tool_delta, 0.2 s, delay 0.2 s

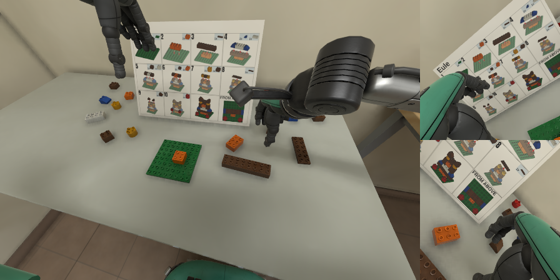R 123 289 267, 0 100 1, 1 -1 100, 57, tips 15 11 125, 24 83 126, 7 83 125, -10 40 66, -21 39 60. L -147 111 308, 0 100 0, -18 0 -98, 96, tips 15 12 123, 21 -106 124, 4 -106 125, -13 -107 122, -28 -104 102. Base. Head 11 33. Camera 380, -4 76 64, 100 6 0

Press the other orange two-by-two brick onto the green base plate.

R500500500500500500499t500500500i500500500m500500500r500500500l500500500 L500500500 B499531493
